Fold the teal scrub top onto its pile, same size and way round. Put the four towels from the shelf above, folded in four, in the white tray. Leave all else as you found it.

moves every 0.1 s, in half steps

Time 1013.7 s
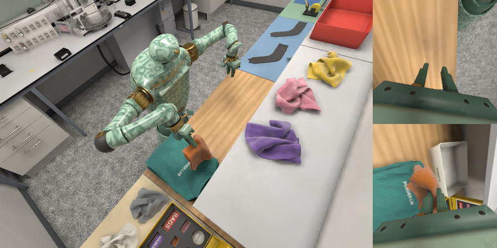C556 R483698349546581464565442451010e391664343 L545717487500600500446500584032e546678557

B502497500
B503496499
B504495499
B504495500
B504495500
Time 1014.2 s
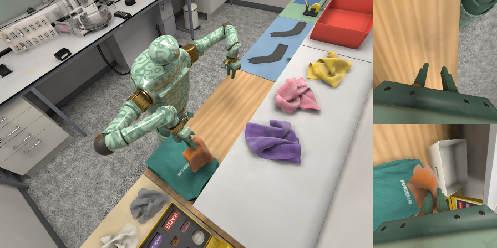C556 R483699346546581465565442451010e391664341 L545717484500600501446500584032e546678554

B505494500
B506493500
B506492500
B506492500
B506492500
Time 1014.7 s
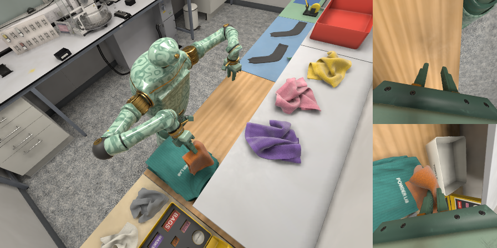C556 R483699341546581465565442451010e391664336 L545717479500600501446500584032e546678550

B506492500
B507492499
B507491499
B507491500
B506491500
